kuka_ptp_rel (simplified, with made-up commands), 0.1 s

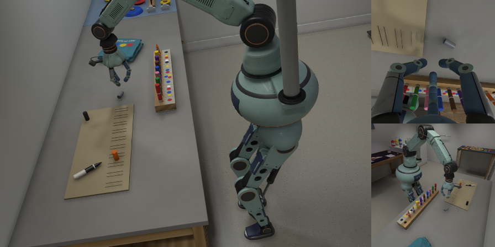R joints 17 46 80 1 50 92, 554 -178 900, -2 -1 -100, -33 -94 2, 28, tips 0 -23 147, 18 11 147, -18 10 147. Torso joints 300. Base. Camera 226 1161 1720, 4 -77 -64, -99 5 -13

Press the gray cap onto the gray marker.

PTP_REL {A1 0.83, A2 2.70, A3 -2.97, A4 -0.08, A5 0.17, A6 -6.34}
GRIP(37.4)
SET_middle({middle_x -0.9, middle_y 0.8, middle_z -0.4})
